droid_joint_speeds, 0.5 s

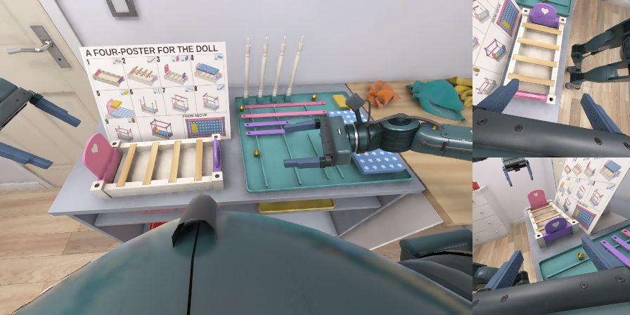R joints 91 85 -116 123 -17 29 -99, 380 -187 154, 30 89 -34, 95 -32 1, 102. L joints 98 74 -94 96 -54 84 105, 424 311 208, -6 -57 -82, -99 11 0, 107. Torso joints 391. Base. Head -9 52. Camera 103 -13 491, 61 -10 -79, -16 -99 0

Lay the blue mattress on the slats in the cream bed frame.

[0.00, 0.01, 0.00, 0.00, 0.01, 0.01, -0.01, 0.07, 0.00, 0.00, 0.00, 0.01, -0.01, 0.00, 0.01, 0.02, 0.000, 0.018, -0.049, -0.287, 0.00, 0.00]
